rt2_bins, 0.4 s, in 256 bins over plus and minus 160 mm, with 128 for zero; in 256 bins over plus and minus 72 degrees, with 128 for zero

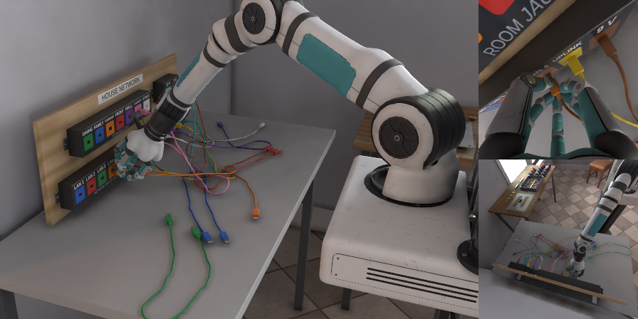R 776 -277 63, 56 3 -82, -82 -2 -57, 13, tips 0 -24 147, 12 -2 145, 6 7 142, -7 7 142, -13 0 145. Base. Camera 72 869 707, 29 -86 -41, -94 -33 3

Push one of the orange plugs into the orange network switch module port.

0 134 129 130 128 132 128 219 128 128 128 128 128 128 128 128 128 128 128 128 128 128 128 128 128 128
